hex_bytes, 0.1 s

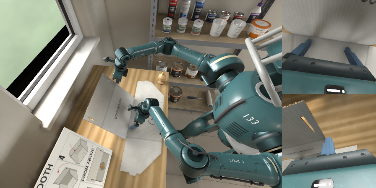R -144 637 574, -25 97 6, 16 -2 99, 0. L -42 765 387, -44 89 9, 20 0 98, 110. Base. Camera 783, 0 80 60, 100 0 0

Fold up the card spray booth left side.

88A80C8B3800800800FED800800800800800800000800800800
